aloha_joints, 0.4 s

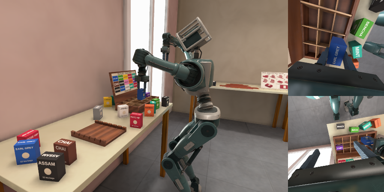R joints 155 46 -110 111 -39 102 -118, 298 -187 400, 0 0 -100, 0 100 0, 110. L joints 111 24 -106 102 -73 80 -20, 426 57 164, 1 0 -100, -100 8 -1, 43. Torso joints 348. Base. Camera -45 1246 405, 34 -91 -22, -93 -36 2
[1.932, 0.415, -1.845, 1.780, -1.276, 1.389, -0.356, 0.39, 2.710, 0.799, -1.923, 1.929, -0.684, 1.786, -2.055, 1.00, 0.348, 0.000, 0.000, 0.000]

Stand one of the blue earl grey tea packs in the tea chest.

[1.815, 0.402, -1.926, 1.802, -1.410, 1.261, -0.311, 0.38, 2.711, 0.799, -1.923, 1.931, -0.684, 1.785, -2.054, 1.00, 0.348, 0.000, 0.000, 0.000]
